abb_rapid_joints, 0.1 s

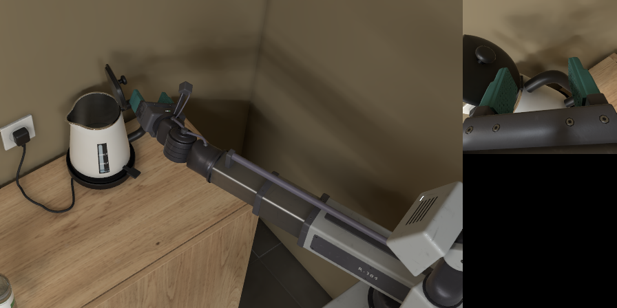R joints -20 100 100 -69 -33 -82, 790 172 247, 96 -19 -20, -26 -86 -43, 67. Torso joints 613. Camera -214 861 1695, 42 -42 -80, -61 -79 9
MoveAbsJ [-20.1,100.3,100.3,-68.6,-33.2,-82.1], vmax, fine, tool0;
g_MoveTo 67.5;
Set_torso [613.2];

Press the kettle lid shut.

MoveAbsJ [-21.0,102.5,102.5,-77.6,-32.7,-76.7], vmax, fine, tool0;
g_MoveTo 27.5;
